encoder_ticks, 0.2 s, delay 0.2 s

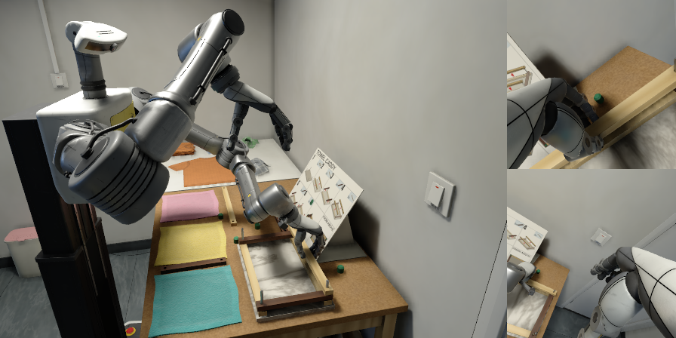R joints 73 78 -28 118 -96 101 -126, 499 -260 515, 0 0 -100, 100 0 0, 104, tips 9 -10 133, 25 112 135, 7 113 135, -11 113 131. L joints 60 14 -79 82 23 -80 94, 665 -80 70, 0 -2 -100, -99 -11 0, 19, tips 16 -34 134, 25 -69 135, 6 -69 135, -11 -68 131. Torso joints 785. Base. Camera 465 -1010 771, 3 92 -39, 100 -4 -2
2883,2938,1731,3392,955,3193,613,104,9,-10,133,25,112,135,7,113,135,-11,113,131,2727,2207,1148,2987,2312,1142,3123,19,16,-34,134,25,-69,135,6,-69,135,-11,-68,131,785,0,0,2048

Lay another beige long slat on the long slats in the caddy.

2883,2938,1731,3392,955,3193,613,104,9,-10,133,25,112,135,7,113,135,-11,113,131,2723,2204,1145,2979,2308,1149,3124,4,12,-50,129,24,-61,133,6,-64,134,-11,-66,130,785,0,0,2048
